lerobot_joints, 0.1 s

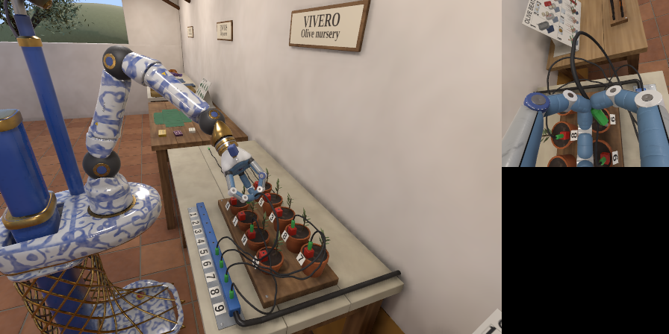R joints 1 15 -43 111 -54 22 -128, 419 -441 311, 19 -77 -61, -61 39 -69, 1, tips 0 0 131, 11 9 131, -10 5 130. Torso joints 523. Base. Camera 143 -928 680, 41 79 -45, 89 -45 3
{"j1.pos": 1.4, "j2.pos": 15.3, "j3.pos": -43.1, "j4.pos": 110.5, "j5.pos": -54.4, "j6.pos": 22.3, "j7.pos": -128.4, "grip.pos": 1, "thumb_x.pos": 0.0, "thumb_y.pos": -0.4, "thumb_z.pos": 131.0, "index_x.pos": 11.1, "index_y.pos": 8.6, "index_z.pos": 131.1, "middle_x.pos": -9.5, "middle_y.pos": 5.0, "middle_z.pos": 130.0, "t1.pos": 523.3, "forward.pos": 0.0, "left.pos": 0.0, "turn_left.pos": 0.0}

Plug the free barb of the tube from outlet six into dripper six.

{"j1.pos": -5.6, "j2.pos": 27.5, "j3.pos": -54.2, "j4.pos": 111.7, "j5.pos": -67.4, "j6.pos": 10.7, "j7.pos": -107.8, "grip.pos": 0, "thumb_x.pos": 0.0, "thumb_y.pos": 9.3, "thumb_z.pos": 123.4, "index_x.pos": -2.5, "index_y.pos": -1.5, "index_z.pos": 121.0, "middle_x.pos": 1.7, "middle_y.pos": -1.1, "middle_z.pos": 121.3, "t1.pos": 523.3, "forward.pos": -0.1, "left.pos": 0.0, "turn_left.pos": 0.0}
